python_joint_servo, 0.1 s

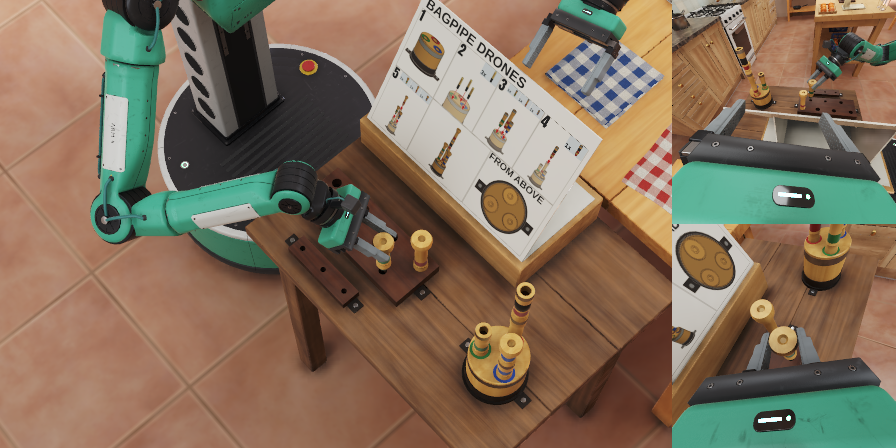R joints 29 39 -28 117 -138 69 13, 636 -196 142, 66 38 -65, 50 -87 0, 37. L joints 62 32 -27 86 101 -80 126, 692 153 380, 18 -89 -42, -96 -8 -25, 110. Torso joints 568. Camera 1273 -771 1952, -36 27 -89, 68 74 -5
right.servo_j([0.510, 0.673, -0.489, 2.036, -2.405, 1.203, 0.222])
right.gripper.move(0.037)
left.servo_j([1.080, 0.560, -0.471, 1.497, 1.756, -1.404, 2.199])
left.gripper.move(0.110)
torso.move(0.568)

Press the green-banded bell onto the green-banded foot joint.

right.servo_j([0.619, 0.656, -0.485, 2.004, -2.349, 1.277, 0.219])
right.gripper.move(0.027)
